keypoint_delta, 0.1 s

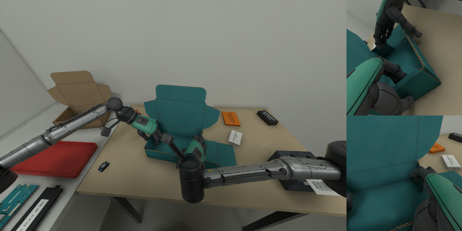R 26 407 279, -38 79 47, 73 -5 68, 96, tips -19 -6 116, 21 129 107, 8 128 110, -12 131 104, -30 124 85. L -101 416 335, 13 99 9, -97 10 23, 18, tips 15 -31 123, 23 -64 125, 6 -63 124, -10 -43 54, -22 -42 51. Base. Head 7 29. Camera 454, -1 63 78, 100 2 0

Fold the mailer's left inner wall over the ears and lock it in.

R500502502499498500500500498t501501501i500501500m492509495r507486507l500500499 L499518502513499490485502497t500496499i500501500m500500500r500501503l500500501 B500500500
